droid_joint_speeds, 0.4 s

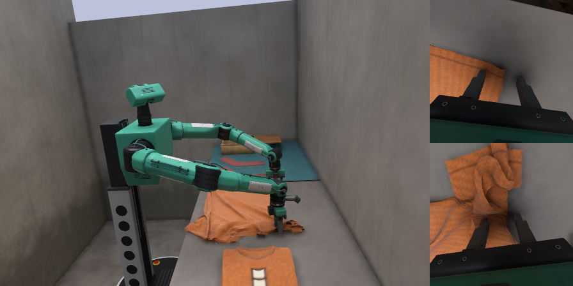R joints 86 30 -111 67 96 -67 25, 718 -243 19, 0 0 -100, 21 -98 0, 47. L joints 81 24 -103 59 -89 72 -54, 743 208 17, 0 0 -100, 100 1 0, 57. Torso joints 642. Base. Camera 615 -1558 840, -12 95 -28, 99 10 -8

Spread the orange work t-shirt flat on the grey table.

[0.01, 0.01, 0.01, 0.01, 0.00, -0.01, 0.00, 0.69, 0.00, 0.00, -0.01, 0.02, -0.02, -0.01, 0.02, 0.62, 0.000, 0.000, 0.000, 0.000]
